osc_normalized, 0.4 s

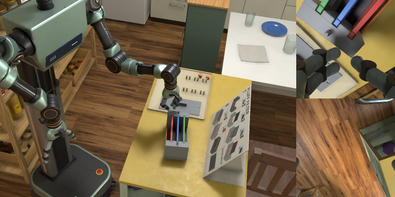R 370 -325 1142, 0 0 -100, 0 100 0, 126, tips 0 -75 146, 12 74 147, -12 74 147. L 550 258 1001, 4 8 -100, -43 -90 -9, 14, tips 0 16 145, 12 -15 147, -12 -15 147. Base. Camera 1121 -888 2288, -38 61 -70, 83 55 4

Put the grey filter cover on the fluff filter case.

[0.000, 0.000, 0.000, 0.000, 0.000, 0.000, -1.00, 0.000, 0.000, 0.000, 0.000, 0.000, 0.000, 0.000, 0.000, 0.000, -0.264, 0.359, -0.069, -0.022, 0.001, 0.638, 0.79, 0.000, 0.000, 0.000, 0.000, 0.000, 0.000, 0.000, 0.000, 0.000, 0.000, 0.000, 0.000]
